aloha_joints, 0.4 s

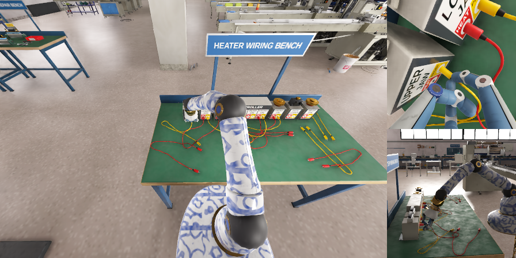R joints -4 50 22 81 -49 33 -128, 697 164 47, 46 -1 -89, -89 -2 -46, 13, tips 0 28 99, 9 3 143, -7 2 141. Torso joints 539. Base. Head 0 49. Camera 18 151 711, 66 0 -75, 0 -100 0
[-0.066, 0.875, 0.388, 1.418, -0.856, 0.571, -2.241, 0.09, 0.000, 0.028, 0.099, 0.009, 0.003, 0.143, -0.007, 0.002, 0.141, 0.539, 0.000, 0.000, 0.000, 0.000, 0.851]

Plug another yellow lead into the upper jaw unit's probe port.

[-0.067, 0.873, 0.387, 1.423, -0.856, 0.572, -2.239, 0.19, 0.000, 0.028, 0.101, 0.019, 0.009, 0.144, -0.019, 0.010, 0.145, 0.539, 0.000, 0.000, 0.000, 0.001, 0.851]
